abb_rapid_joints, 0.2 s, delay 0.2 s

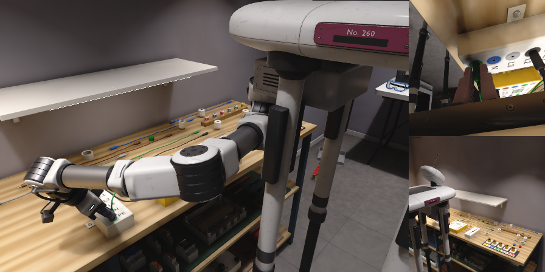R joints -107 93 101 83 55 95 -63, 469 409 69, -1 -56 -83, 100 -2 -1, 11. Torso joints 676. Base. Camera -164 662 611, 64 -63 -43, -70 -71 0
MoveAbsJ [-107.5,93.0,101.1,83.5,55.2,95.1,-63.0], vmax, fine, tool0;
g_MoveTo 11.4;
Set_torso [675.7];
Set_base [0.0,0.0,0.0];

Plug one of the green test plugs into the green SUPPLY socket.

MoveAbsJ [-107.4,93.0,101.2,83.4,55.2,95.1,-63.0], vmax, fine, tool0;
g_MoveTo 26.4;
Set_base [-0.1,-0.2,0.0];
